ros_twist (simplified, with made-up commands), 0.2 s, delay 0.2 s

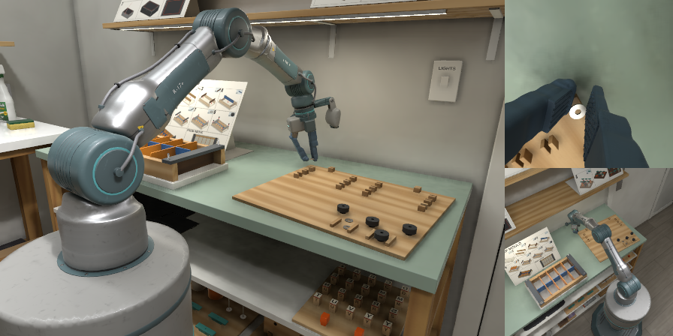R 715 -257 32, 10 -20 -97, 47 -85 23, 16. Base. Camera -437 -474 359, 89 34 -30, 35 -94 1

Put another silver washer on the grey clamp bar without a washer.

twist: {linear: {x: -0.079, y: 0.173, z: 0.094}, angular: {x: -0.01, y: 0.02, z: 0.30}}
gripper: {position: 0.013}
cmd_vel: {linear: {x: 0.000, y: 0.000}, angular: {z: 0.00}}
